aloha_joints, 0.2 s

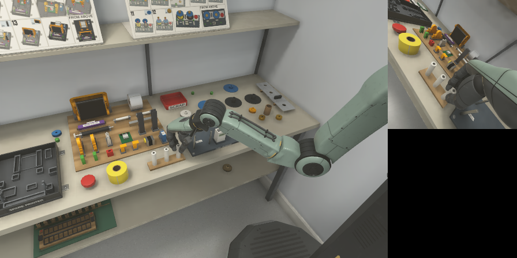R joints -62 10 103 -16 -79 25, 374 477 67, 0 0 -100, 82 58 1, 7, tips 20 41 148, 31 66 150, 8 68 150, -13 49 73. Torso joints 627. Base. Camera -263 606 747, 72 -21 -67, -23 -97 6
[-1.090, 0.181, 1.791, -0.287, -1.385, 0.444, 0.06, 0.020, 0.041, 0.148, 0.031, 0.066, 0.150, 0.008, 0.068, 0.150, -0.013, 0.049, 0.073, 0.627, 0.000, 0.000, 0.000]

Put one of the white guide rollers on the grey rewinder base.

[-1.089, 0.186, 1.807, -0.285, -1.404, 0.437, 0.00, 0.021, 0.054, 0.145, 0.030, 0.061, 0.148, 0.008, 0.062, 0.147, -0.013, 0.050, 0.070, 0.627, 0.000, 0.000, 0.000]
